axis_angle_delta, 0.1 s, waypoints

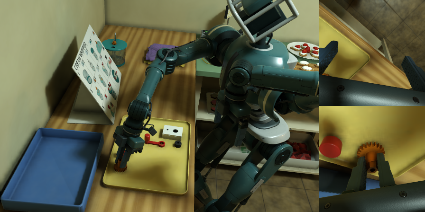R 613 102 892, 33 10 -94, -29 96 0, 19. L 317 270 1090, 0 0 -100, 0 100 0, 110. Base. Camera 888 940 1758, -36 -74 -57, -92 39 7

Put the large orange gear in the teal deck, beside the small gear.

right position: -0.4 -1.6 4.4; rotation: -0.35 -0.93 -0.10 0.5; gripper: 0.0
left position: 0.0 0.0 0.0
base: 0.0 0.0 0.0
